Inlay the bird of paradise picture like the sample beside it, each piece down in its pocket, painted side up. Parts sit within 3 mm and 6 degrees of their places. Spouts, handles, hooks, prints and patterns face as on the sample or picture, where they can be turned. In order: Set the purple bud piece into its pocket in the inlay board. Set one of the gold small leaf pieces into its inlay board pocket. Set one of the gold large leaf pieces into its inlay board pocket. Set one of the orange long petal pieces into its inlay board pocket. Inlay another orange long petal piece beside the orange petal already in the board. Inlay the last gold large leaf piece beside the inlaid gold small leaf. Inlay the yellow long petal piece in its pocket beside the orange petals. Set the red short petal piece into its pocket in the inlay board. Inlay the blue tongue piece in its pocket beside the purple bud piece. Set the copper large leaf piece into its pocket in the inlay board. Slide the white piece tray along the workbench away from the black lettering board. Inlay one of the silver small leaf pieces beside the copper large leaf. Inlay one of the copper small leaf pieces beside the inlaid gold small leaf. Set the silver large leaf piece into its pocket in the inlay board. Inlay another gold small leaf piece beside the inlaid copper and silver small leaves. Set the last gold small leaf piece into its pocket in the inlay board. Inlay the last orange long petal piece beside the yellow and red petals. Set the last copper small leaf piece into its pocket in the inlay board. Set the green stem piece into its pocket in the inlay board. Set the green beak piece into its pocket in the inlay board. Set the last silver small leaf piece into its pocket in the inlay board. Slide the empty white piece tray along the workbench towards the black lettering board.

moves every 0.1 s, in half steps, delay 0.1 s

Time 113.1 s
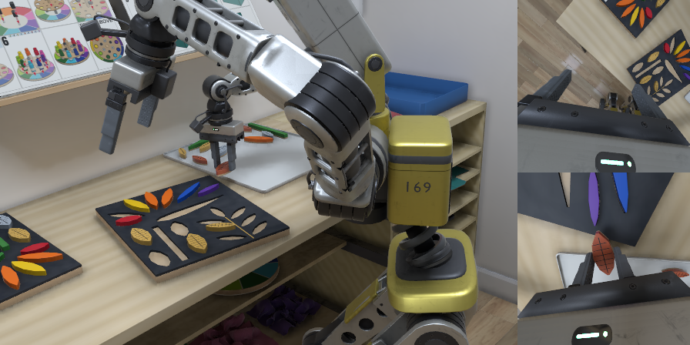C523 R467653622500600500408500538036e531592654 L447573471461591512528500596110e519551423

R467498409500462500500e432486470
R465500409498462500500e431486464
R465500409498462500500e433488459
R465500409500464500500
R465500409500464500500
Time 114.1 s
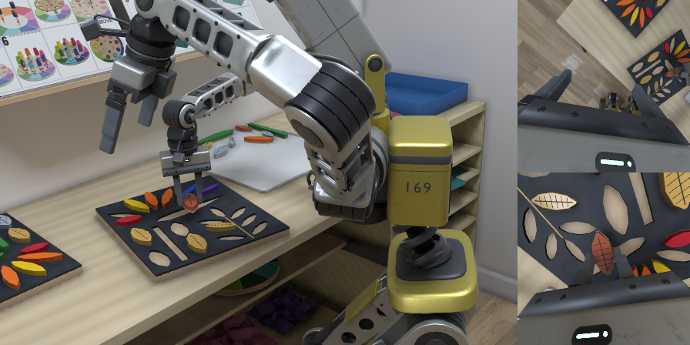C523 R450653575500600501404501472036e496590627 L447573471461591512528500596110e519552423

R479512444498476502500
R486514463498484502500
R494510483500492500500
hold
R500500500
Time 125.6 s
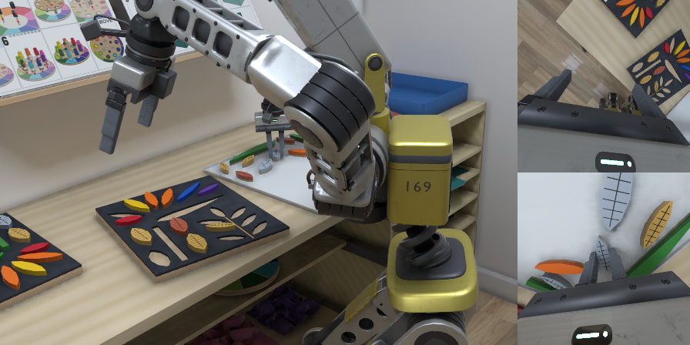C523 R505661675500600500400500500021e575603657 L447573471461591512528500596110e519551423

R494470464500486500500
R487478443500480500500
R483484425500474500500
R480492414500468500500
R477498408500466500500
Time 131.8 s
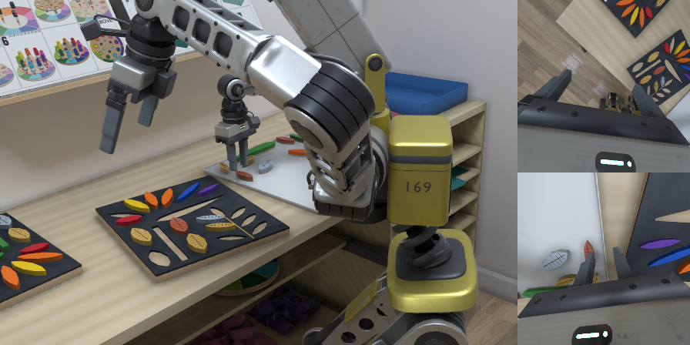C523 R481654635500600500433500426033e550599659 L447573471461591512528500596110e519552423

R508528531502508500500
R501512512502504500500
R500502502
hold
hold
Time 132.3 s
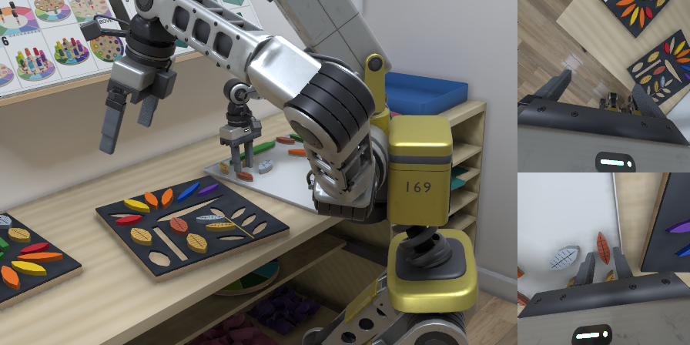C523 R482658641500600500429500429033e552600659 L447573471461591512528500596110e519552423

R500514500
R500526500
R500526500
R500518500
R500510498
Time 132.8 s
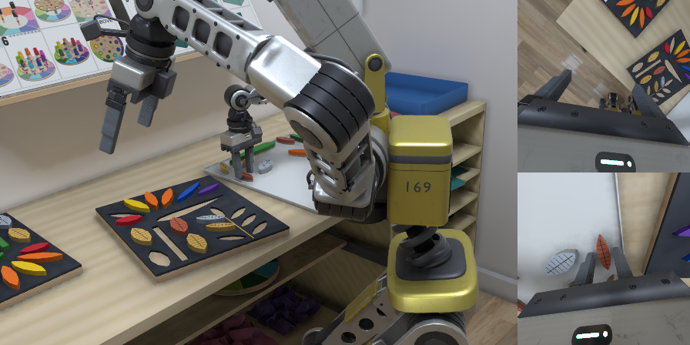C523 R482664641500600500429500429033e551601659 L447573471461591512528500596110e519552423

R500504500
hold
R500500500500500500479
hold
hold
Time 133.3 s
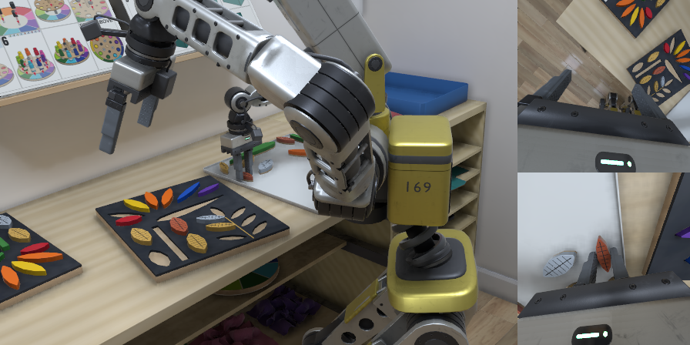C523 R482664640500600500429500429022e551601659 L447573471461591512528500596110e519552423

hold
R500496500
R500478500
R500460498
R496458486498506500500
R495464472500514500500
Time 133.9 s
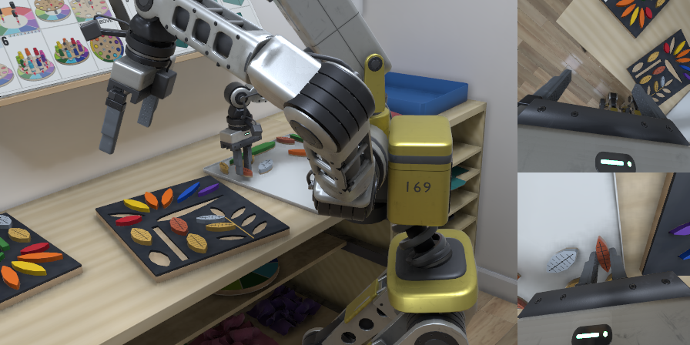C523 R482658640500600500429500430021e551600659 L447573471461591512528500596110e519552423

R493472455500522500500
R491480439500530500500
R490488429500534500500
R491496425500536500500e459484493
R495500422498538500500
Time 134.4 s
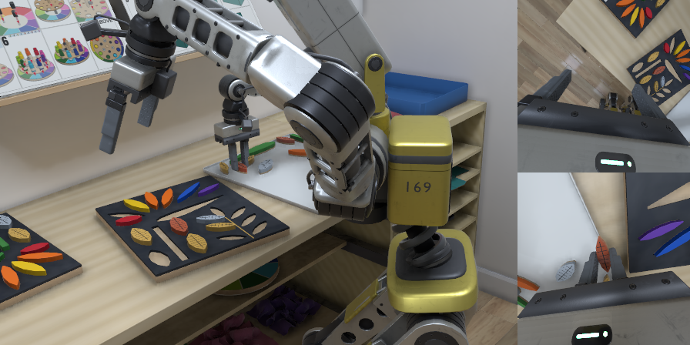C523 R480652623500600501412500453021e543597658 L447573471461591512528500596110e519552423

R497500422498538500500
R499500424498538500500
R501500423500540500500
R503500423500540500500
R505500423500538500500
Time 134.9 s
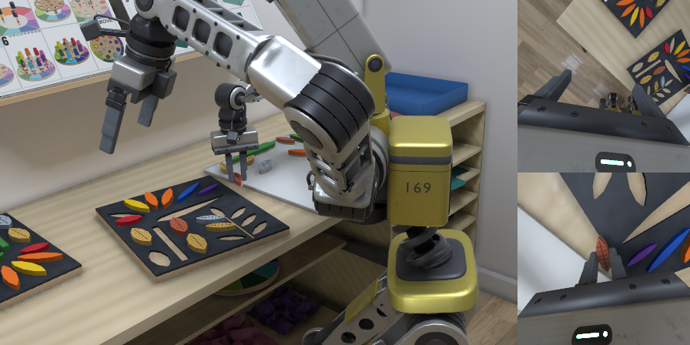C523 R479652604500600501401500484021e529595654 L447572471461591512528500596110e519552423

R509500422498538500500
R511500422498538500500e446486472
R509502422498538500500e444484466
R509504422500538500500
R510508428500536500500
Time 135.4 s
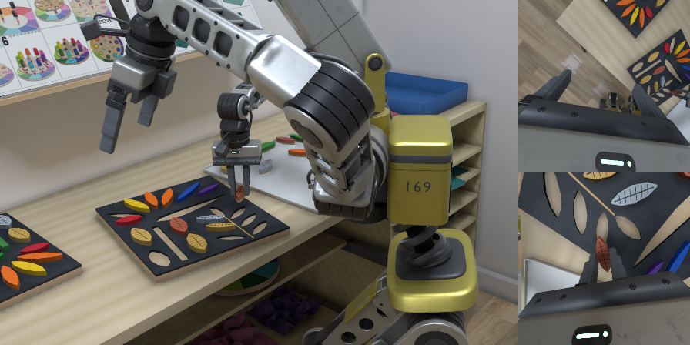C523 R482653583500600500402500519021e514592645 L447573471461591512528500596110e519552423

R513510438500532500500
R515512454498524500500
R517514470498516500500
R512510484
R504504496500502500500
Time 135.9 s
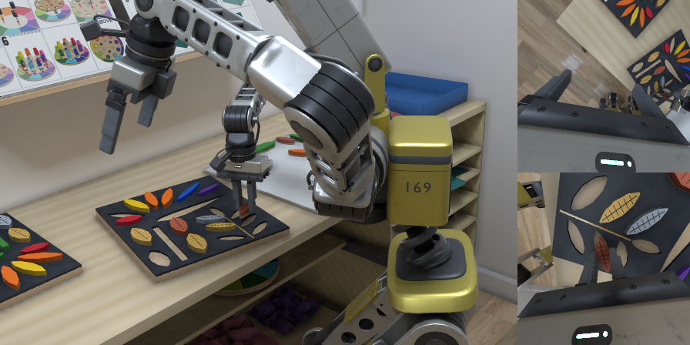C523 R486656569500600500409500541021e505592638 L447573471461591512528500596110e519552423

hold
hold
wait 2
R500508500
R500516500
R500518498
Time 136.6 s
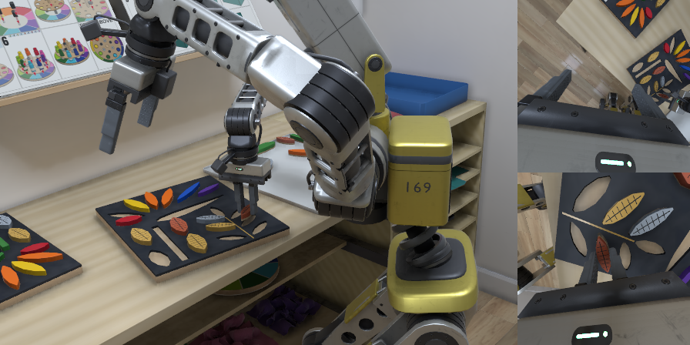C523 R486657569500600500409500541021e505593638 L447573471461591512528500596110e519552423

R500514498
R500512500
R500510500
R500506500
hold
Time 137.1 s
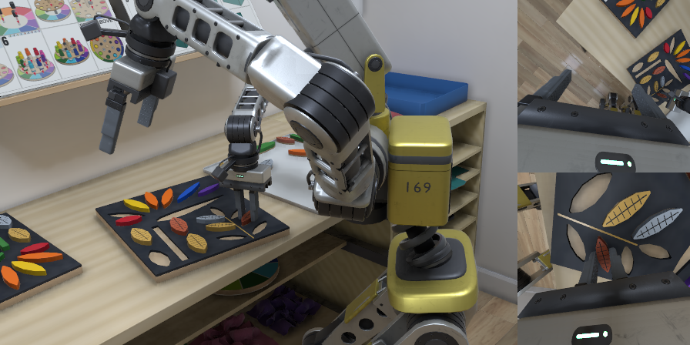C523 R486660569500600500409500541021e505595638 L447573471461591512528500596110e519552423

hold
R500502500500502500510
R500502500500502500508
hold
hold
R498492500
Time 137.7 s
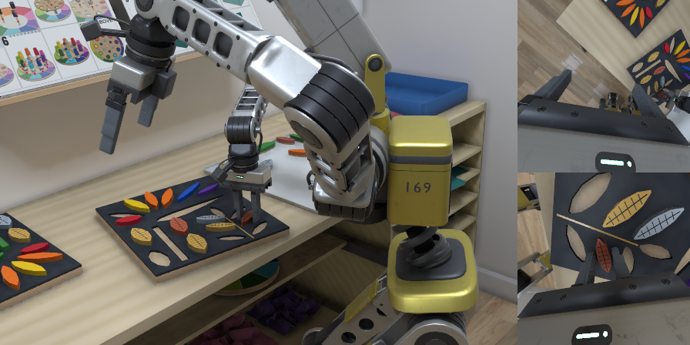C523 R486661569500600500409500542029e505595638 L447573471461591512528500596110e519552423

R498478500
R495470509
R488472521
R485478542500500500522
R485484564e551490538
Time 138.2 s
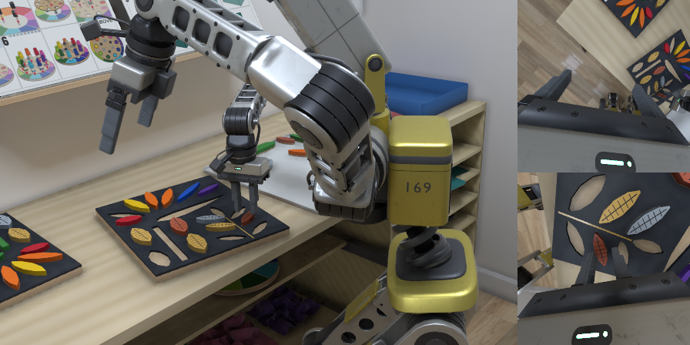C523 R484654574500600500409500542050e509592641 L447573471461591512528500596110e519552423

R489490582500498500500
R493496593
R495500599
R497500599
R501500597
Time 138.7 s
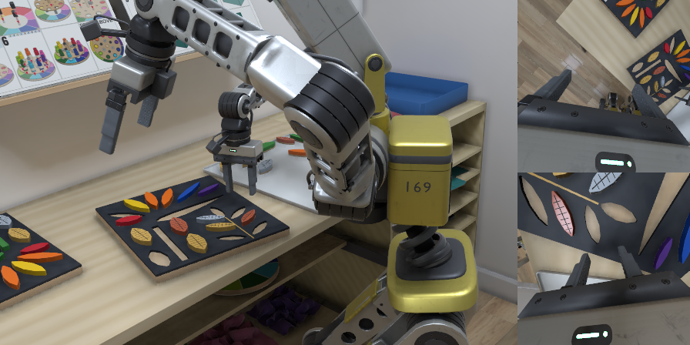C523 R482653599500600499409500541051e529594654 L447573471461591512528500596110e519552423

R505500598
R509500598
R515500597
R521500594502498500500
R525500594
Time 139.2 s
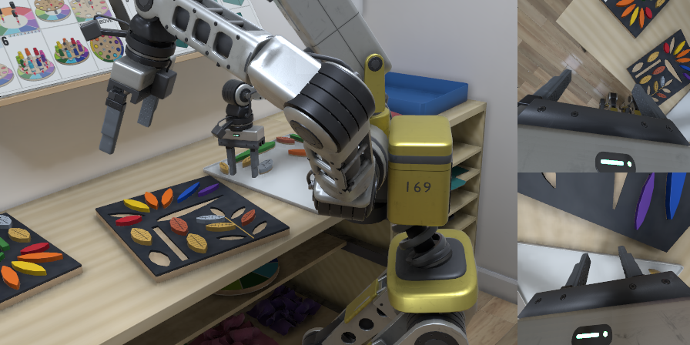C523 R484653623500600500409500541051e549598659 L447573471461591512528500596110e519552423

R529502593
R533504593
R534508587
R535514576
R531518563
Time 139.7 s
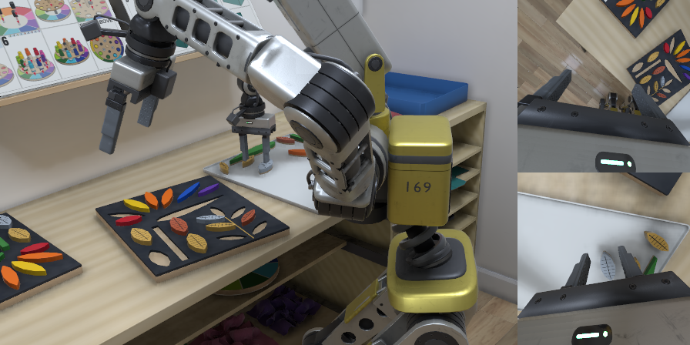C523 R493654647500600500408500540051e565602658 L447573471461591512528500596110e519552423

R523520546
R513518527
R505510509
hold
hold
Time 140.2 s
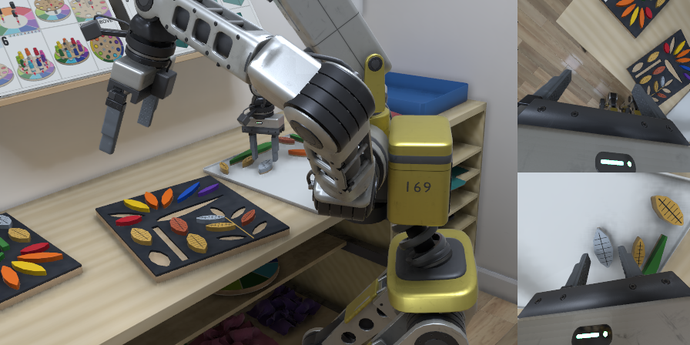C523 R497658656500600500408500540051e569603658 L447573471461591512528500596110e519552423

hold
R500512498500498500500
R500524498
R500526500
R500520500
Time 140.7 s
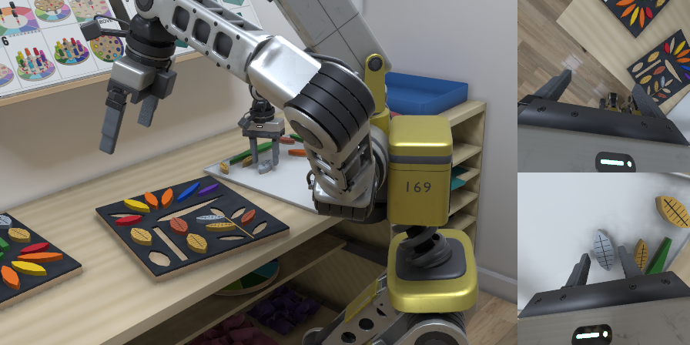C523 R497663656500600500408500539051e569603658 L447573471461591512528500596110e519552423

R500512500
hold
hold
R500498500500500500475
hold
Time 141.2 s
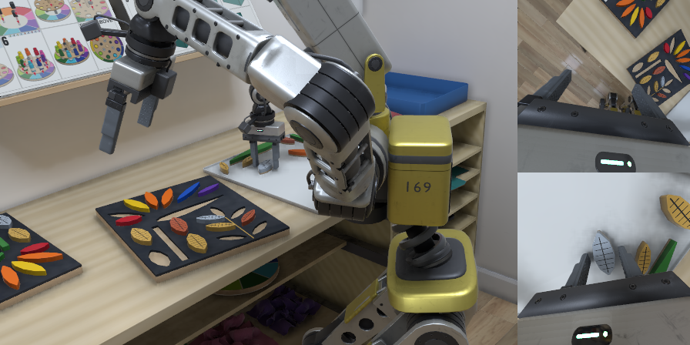C523 R497664656500600500408500539036e569603658 L447573471461591512528500596110e519552423

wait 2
R500498500
R500480500
R498462496
R492458481500496500500
R484462464500492500500
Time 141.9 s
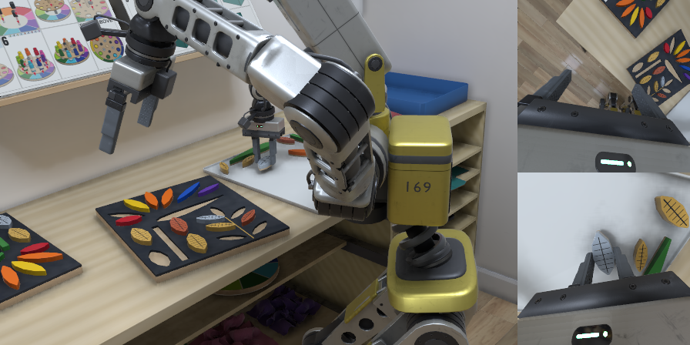C523 R496657654500600500408500538036e569603658 L447573471461591512528500596110e519552423

R471470443500486500500
R463480424500482498500
R457490410500480498500e434480504 Le502500500
R455496403498478500500
R452498401500476502500
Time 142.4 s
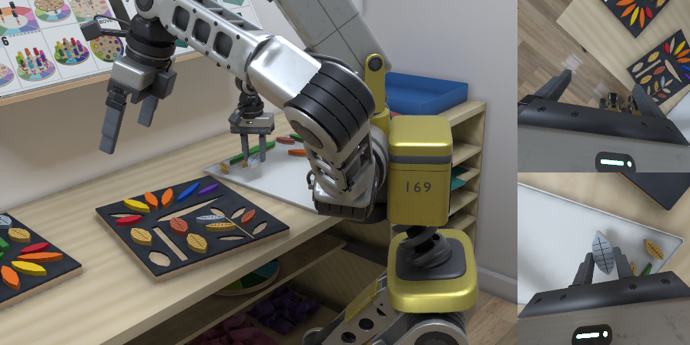C523 R488652636501600501403500524036e554599659 L447573471461591512528500596110e519552423

R454502399500476500500
R454500401498478500500
R454500401498478500500e406480475
R452500401498478500500
R452498401500478500500
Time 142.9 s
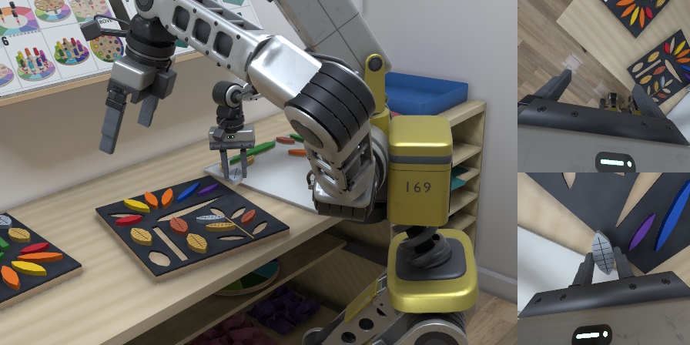C523 R475652608500600500400500502036e528594653 L447573471461591512528500596110e519552423

R454500401500478500500
R454500401498478502500
R453500403498476502500
R453500403500476500500e422488431
R454500401500478500500
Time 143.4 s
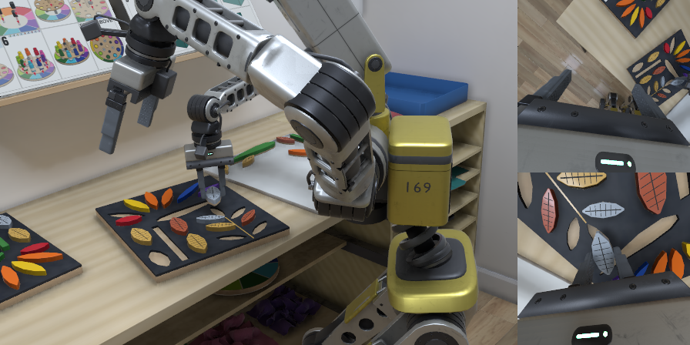C523 R462652581500600500402500481036e504592636 L447573471461591512528500596110e519552423

R454498401498478502500
R452500401498478502500
R452500401500476500500
R454502401500476500500
R455504403500478502500
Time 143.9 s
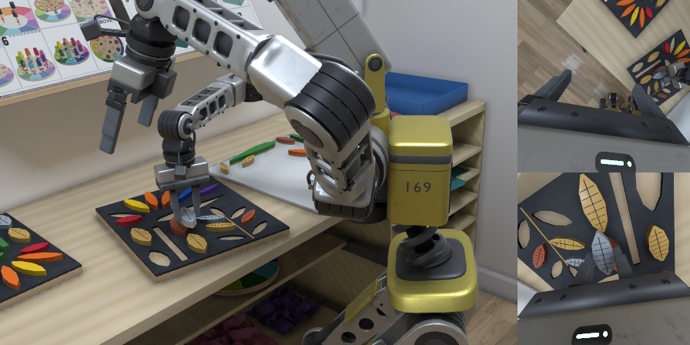C523 R450652554501600500408501460036e487593612 L447573471461591512528500596110e519552423

R457508410498480502500
R463510422498482500500
R471514441500486500500
R479514460500490502500
R488510483
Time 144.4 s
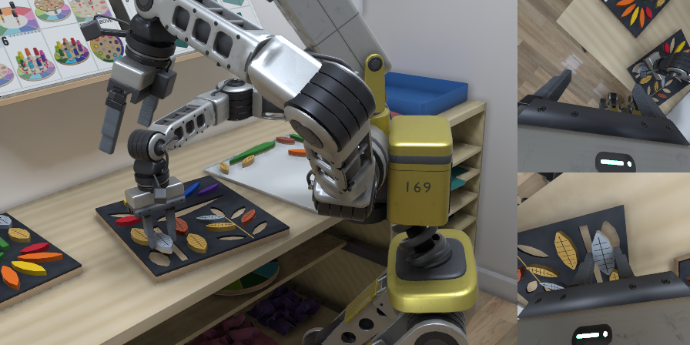C523 R440655533501600500416501446036e482596590 L447573471461591512528500596110e519552423

hold
R500500500
hold
R500500500
R500508502
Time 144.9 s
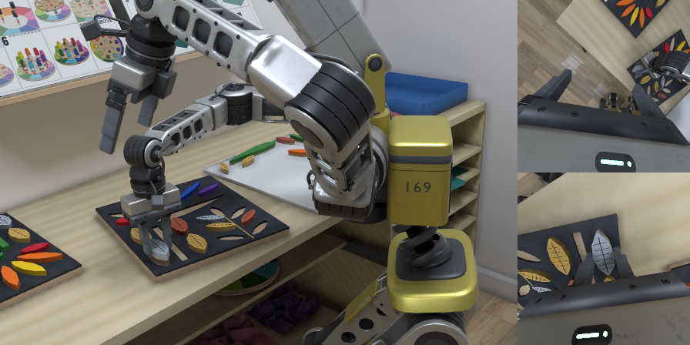C523 R439656531500600500417500445036e482597590 L447573471461591512528500596110e519552423

R500516502
R500518500
R500514498
R500512498
R498510500
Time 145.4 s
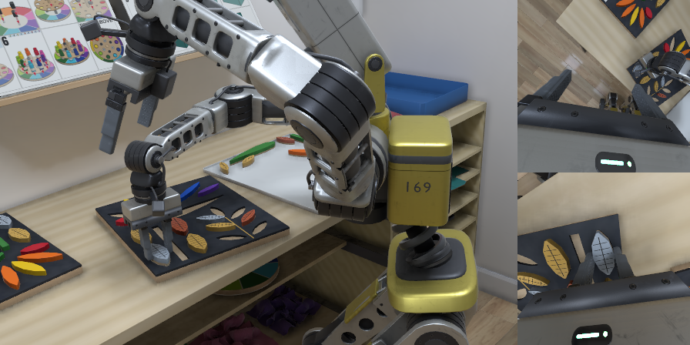C523 R439659531500600500417500445036e482599590 L447573471461591512528500596110e519552423

R500508500
hold
hold
R500502500500500498510
R500502500500500498508
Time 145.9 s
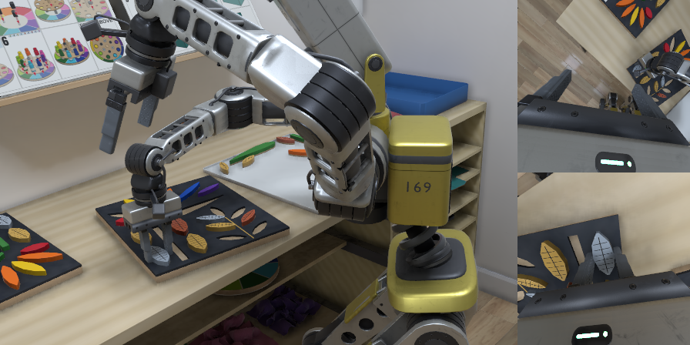C523 R439661531500600500417500445046e482599590 L447573471461591512528500596110e519552423

hold
hold
R500490502
R500472502
R503460510
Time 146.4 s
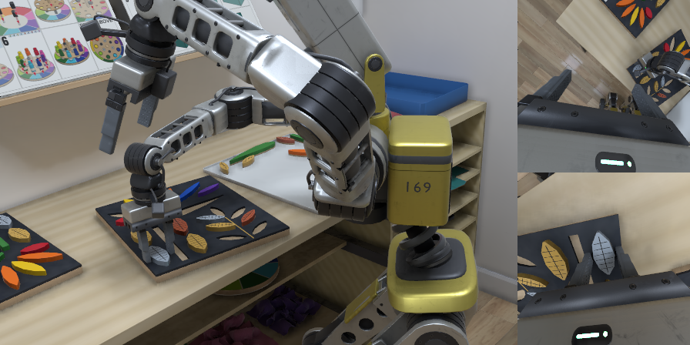C523 R439657532500600500417500445044e482598590 L447573471461591512528500596110e519552423

R507462525
R510470549500502500493
R514478569500504500500
R518486585500506500500
R521494596500506500500
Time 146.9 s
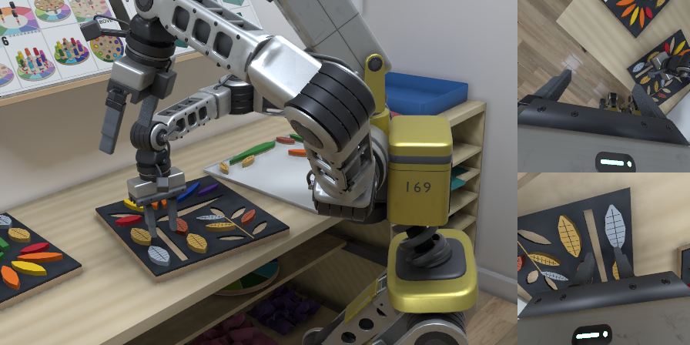C523 R442651546500600500415500447037e485593605 L447573471461591512528500596110e519552423

R524500600500506500500
R524500602500506500500e540492584
R522500602502506498500
R522500600502506498500
R524500600500506500500
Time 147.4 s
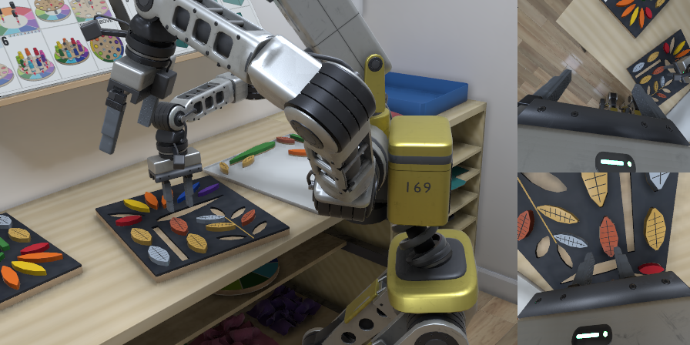C523 R449650577500600500412500453037e496592628 L447573471461591512528500596110e519552423

R524500600500506500500
R522500600500506500500
R522500600502506500500
R524500602502506498500
R522500602500506498500e561500543
